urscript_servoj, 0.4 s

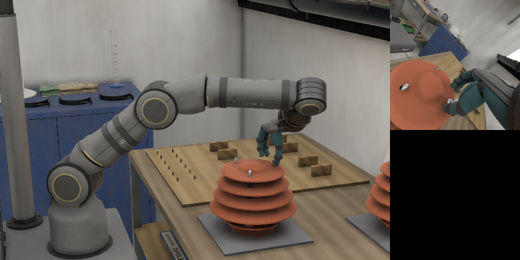R joints 26 41 4 51 39 110 -113, 494 -75 175, -2 16 -99, -12 98 16, 35, tips 9 15 104, 20 63 105, 6 63 106. Torso joints 472. Base. Camera -31 -1295 628, 26 92 -28, 96 -28 -1
servoj([0.4576, 0.7093, 0.0728, 0.8978, 0.6804, 1.9142, -1.9764])
rq_move(144)
set_thumb([0.009, 0.015, 0.104])
set_index([0.020, 0.063, 0.105])
set_middle([0.006, 0.063, 0.106])
set_torso([0.472])
set_base([0.000, 0.000, 0.0000])

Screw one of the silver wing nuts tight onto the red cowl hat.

servoj([0.3909, 0.7076, 0.0360, 0.8386, 0.5679, 1.8779, -1.9578])
rq_move(146)
set_thumb([0.013, 0.016, 0.104])
